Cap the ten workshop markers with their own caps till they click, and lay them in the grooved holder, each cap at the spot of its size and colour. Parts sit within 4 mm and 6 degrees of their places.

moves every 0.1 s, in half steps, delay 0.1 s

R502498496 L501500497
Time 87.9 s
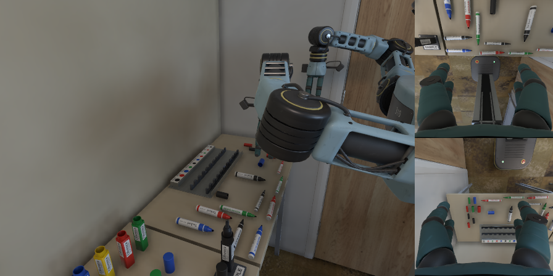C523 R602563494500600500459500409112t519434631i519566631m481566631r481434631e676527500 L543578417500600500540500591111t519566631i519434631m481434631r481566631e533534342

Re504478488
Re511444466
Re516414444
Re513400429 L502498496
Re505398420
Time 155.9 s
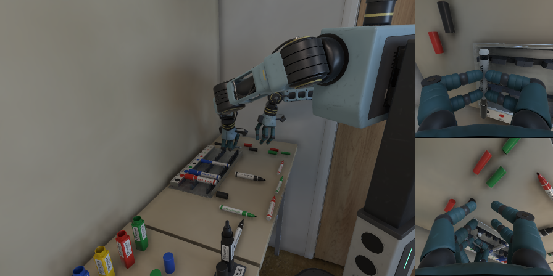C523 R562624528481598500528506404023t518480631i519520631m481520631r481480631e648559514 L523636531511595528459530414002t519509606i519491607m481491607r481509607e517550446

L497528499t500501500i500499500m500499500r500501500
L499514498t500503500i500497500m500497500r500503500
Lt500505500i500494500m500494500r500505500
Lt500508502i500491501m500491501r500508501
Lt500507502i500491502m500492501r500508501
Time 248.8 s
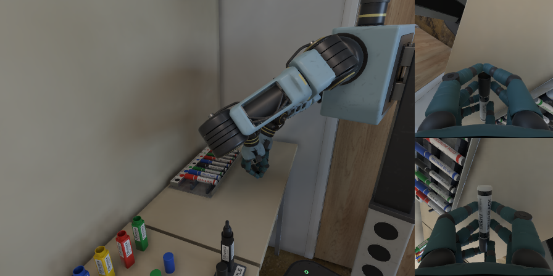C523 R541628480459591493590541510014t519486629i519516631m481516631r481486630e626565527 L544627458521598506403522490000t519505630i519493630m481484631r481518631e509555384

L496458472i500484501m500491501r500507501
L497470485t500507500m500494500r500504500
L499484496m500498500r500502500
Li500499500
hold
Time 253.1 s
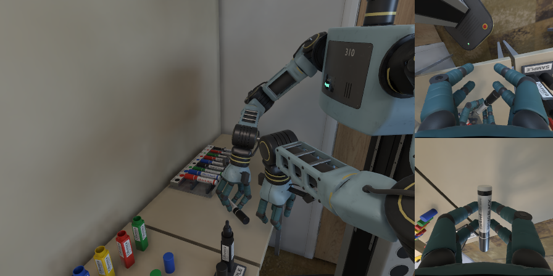C523 R514625410481596481592524531014t519487629i519516631m481516631r481486630e549566493 L543614382508599514436516425033t519524631i519475631m481475631r481525631e564550303

R451482578518630469500
R454488579521630474500
R454494579524630482500
R454498579527630487500e479488471
R452504577532630494500e465474473
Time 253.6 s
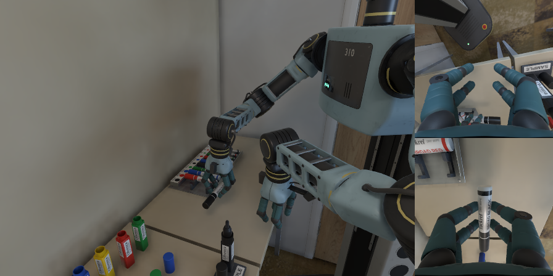C523 R504622426495600504585506447014t519487629i519516631m481516631r481486630e549567489 L543613382508599514436515425033t519524631i519475631m481475631r481525631e564550303

R451510578536630500500e461466470
R451516578540628507500e459462467
R451520578542626513500e467470457
R454520576544618519500
R459520568540606521500
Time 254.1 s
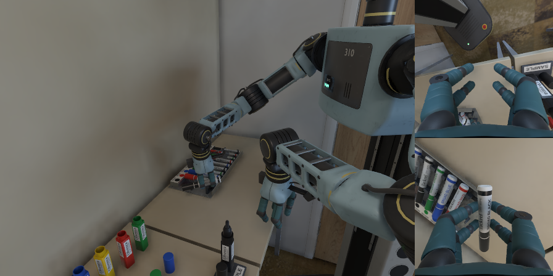C523 R494625442509595528511527404014t519487629i519516631m481516631r481486630e542561482 L543613382508599514436515425033t519524631i519475631m481475631r481525631e564550303

R469526551534578518500
R480534535523550513500
R487544520513526508500
R492548510t500530481i500454464m500455464r500543465
R496540505t500511495i500481492m500481492r500518492
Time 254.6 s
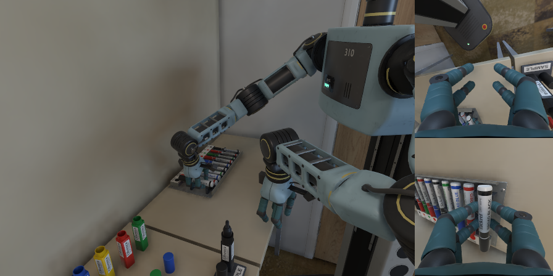C523 R488632451516590541466544417014t519487629i519516631m481516631r481486630e539559472 L543613382508599514436515425033t519524631i519475631m481475631r481525631e564550303

R499528503t500499500i500501500m500501500r500499500
R499526503498498501500t500498500i500504500m500504500r500498500
Rt500498500i500507501m500507501r500498500
Rt500496500i500508501m500508501r500496500
hold
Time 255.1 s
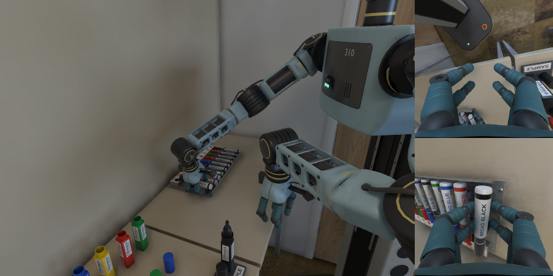C523 R487637452516590541465544417021t519482630i519519631m481519631r481481631e539559467 L542613382508599514436515425033t519524631i519475631m481475631r481525631e564550303

Rt500496501i500503500
Rr500498500
hold
hold
hold
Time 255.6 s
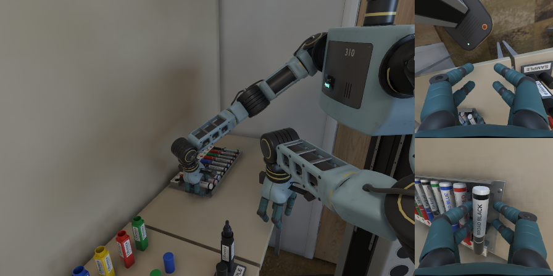C523 R487637452516590541465544417030t519477631i519523631m481523631r481477631e539559467 L543613382508599514436515425033t519524631i519475631m481475631r481525631e564550303

hold
hold
hold
hold
hold
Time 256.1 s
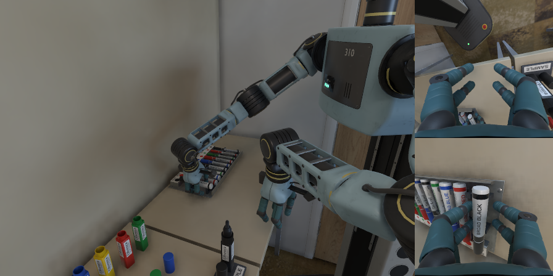C523 R487637452516590541465544417030t519477631i519523631m481523631r481477631e539559467 L543613382508599514436515425033t519524631i519475631m481475631r481525631e564550303

R503498505
R504498507
R507498510
hold
R506498508
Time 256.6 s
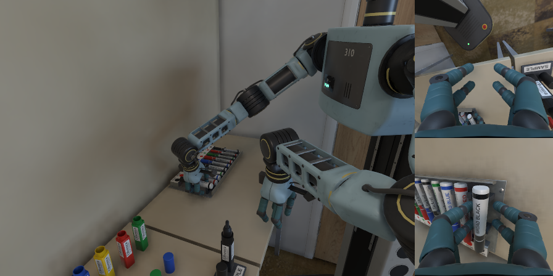C523 R488637452516590541465544417030t519477631i519523631m481523631r481477631e539559468 L543613382508599514436515425033t519524631i519475631m481475631r481525631e564550303

hold
hold
hold
hold
R501486494
